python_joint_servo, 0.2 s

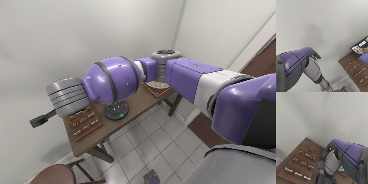R joints 92 22 -81 121 29 -102 88, 458 18 135, 7 0 -100, 100 -2 7, 4, tips 18 33 107, 18 60 108, 6 43 74, -10 40 66. L joints 113 54 -42 121 77 -113 55, 447 214 404, 0 0 -100, -100 0 0, 72, tips 15 12 123, 16 -106 124, 6 -44 74, -10 -40 66. Torso joints 432. Base. Head -34 52. Camera 149 -42 507, 51 -34 -79, -56 -83 0
right.servo_j([1.608, 0.380, -1.418, 2.112, 0.507, -1.786, 1.538])
right.gripper.move(0.004)
right.move_thumb(0.018, 0.033, 0.107)
right.move_index(0.018, 0.060, 0.108)
right.move_middle(0.006, 0.043, 0.074)
right.move_ring(-0.010, 0.040, 0.066)
left.servo_j([1.977, 0.941, -0.735, 2.115, 1.347, -1.968, 0.963])
left.gripper.move(0.072)
left.move_thumb(0.015, 0.012, 0.123)
left.move_index(0.016, -0.106, 0.124)
left.move_middle(0.006, -0.044, 0.074)
left.move_ring(-0.010, -0.040, 0.066)
torso.move(0.432)
base.move(0.000, 0.000, 0.000)
head.move(-0.590, 0.903)

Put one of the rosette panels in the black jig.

right.servo_j([1.597, 0.382, -1.431, 2.060, 0.487, -1.731, 1.521])
right.gripper.move(0.005)
right.move_middle(0.006, 0.043, 0.075)
left.servo_j([1.943, 1.037, -0.771, 2.163, 1.368, -1.861, 0.927])
left.gripper.move(0.066)
left.move_thumb(0.015, 0.006, 0.125)
left.move_index(0.016, -0.100, 0.126)
torso.move(0.431)
